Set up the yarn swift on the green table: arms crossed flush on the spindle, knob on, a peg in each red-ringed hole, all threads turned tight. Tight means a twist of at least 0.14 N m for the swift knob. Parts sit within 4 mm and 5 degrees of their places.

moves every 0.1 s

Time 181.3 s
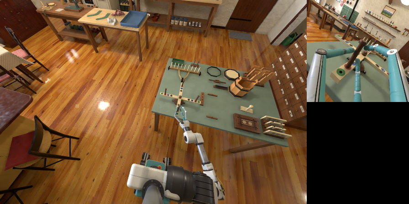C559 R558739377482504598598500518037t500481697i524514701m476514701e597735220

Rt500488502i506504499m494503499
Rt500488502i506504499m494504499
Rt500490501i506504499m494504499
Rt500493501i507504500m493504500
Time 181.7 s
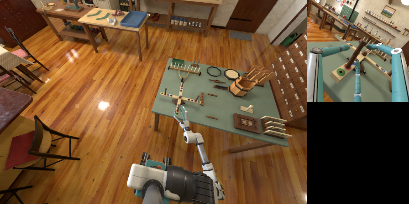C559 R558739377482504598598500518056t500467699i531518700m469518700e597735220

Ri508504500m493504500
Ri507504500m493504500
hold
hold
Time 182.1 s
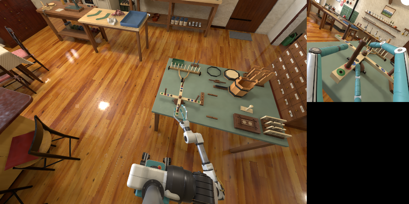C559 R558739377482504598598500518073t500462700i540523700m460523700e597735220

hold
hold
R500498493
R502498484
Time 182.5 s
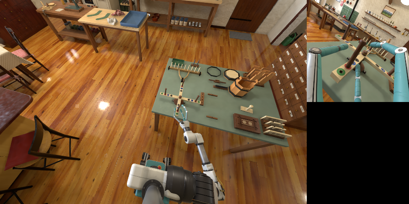C559 R558739376482504598598500518074t500462700i540523700m460523700e597734220

R505497471
R507494460
R509485451
R510475447
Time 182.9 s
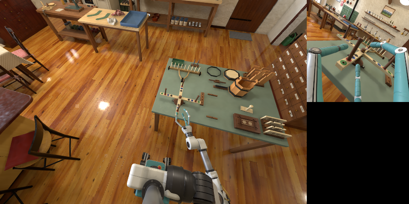C559 R561736363482504598598500518074t500462700i540523700m460523700e599730208

R508468452501500500500
R505465462
R502470475
R501477484
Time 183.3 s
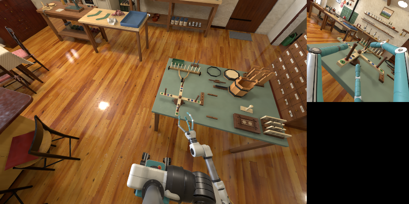C559 R563726351482504598598500518074t500462700i540523700m460523700e601723195

hold
R499494496
R499498499
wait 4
R499499500
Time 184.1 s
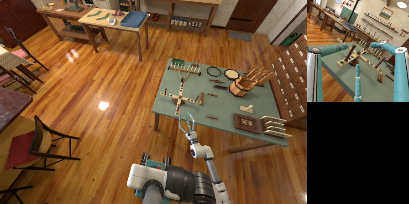C559 R564724349483504598598500517074t500462700i540523700m460523700e601722192

hold
hold
R499500500
hold
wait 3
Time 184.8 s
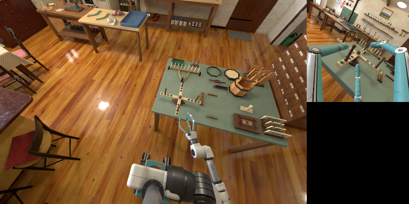C559 R564724350483503598598500517074t500462700i540523700m460523700e602722193

hold
hold
hold
hold
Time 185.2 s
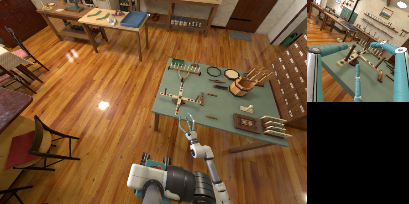C559 R564724350483504598598500517074t500462700i540523700m460523700e602722193

hold
hold
hold
hold
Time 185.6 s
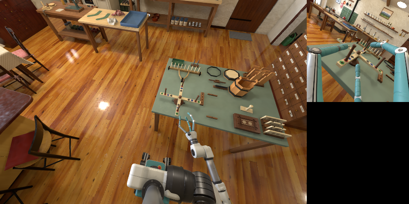C559 R564724350483504598598500517074t500462700i540523700m460523700e602722193

done
